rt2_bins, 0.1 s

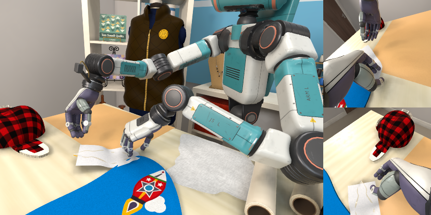R 636 181 848, -23 63 -74, 81 -30 -50, 26, tips 15 28 121, 21 69 123, 4 69 122, -13 71 120, -27 72 107. L 465 194 799, 0 -25 -97, -100 0 0, 22, tips 15 -29 122, 21 -66 123, 4 -66 123, -12 -67 120, -27 -69 108. Camera 481 741 1122, -15 -93 -32, -99 14 6

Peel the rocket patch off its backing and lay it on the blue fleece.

0 128 129 124 120 133 122 174 128 128 128 128 128 128 128 128 128 128 128 128 128 128 128 128 128 128 128 128 128 193 128 128 128 128 128 128 128 128 128 128 128 128 128 128 128
